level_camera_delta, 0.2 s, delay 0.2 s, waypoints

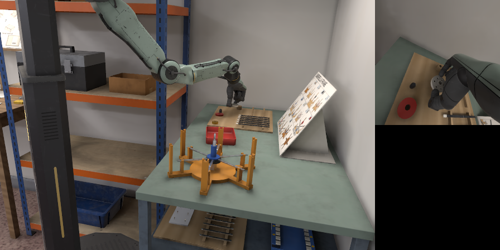R 254 423 1579, -1 100 0, 54 0 84, 27, tips 22 25 129, 22 88 130, 8 55 76, -13 51 67. Base. Camera 470, 1 32 95, 100 -3 0

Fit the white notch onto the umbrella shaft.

R492480468500499500484t501519493i503481493m500500500r500500500 B501500500
